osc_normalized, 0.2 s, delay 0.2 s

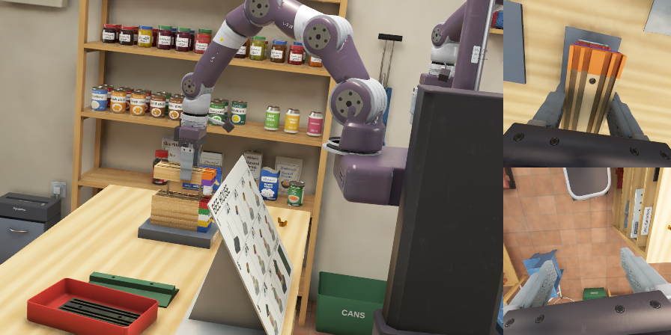R 345 -58 357, 0 0 -100, 0 100 0, 94. L 269 561 174, 0 1 -100, -99 16 0, 57. Base. Camera -1407 432 611, 97 -2 -24, 1 -99 10

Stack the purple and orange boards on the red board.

[0.000, 0.000, 0.000, 0.000, 0.000, 0.000, -1.00, 0.001, 0.001, -0.016, 0.000, 0.000, 0.000, 0.03, 0.000, 0.000, 0.000]
